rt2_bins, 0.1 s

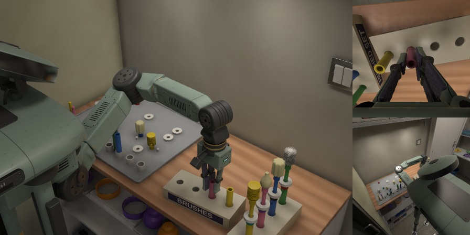R 532 -300 91, 0 0 -100, 7 100 0, 17. Base. Camera -240 -874 993, 60 56 -57, 67 -74 -2

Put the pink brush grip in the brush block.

0 128 128 128 128 128 128 181 128 128 128
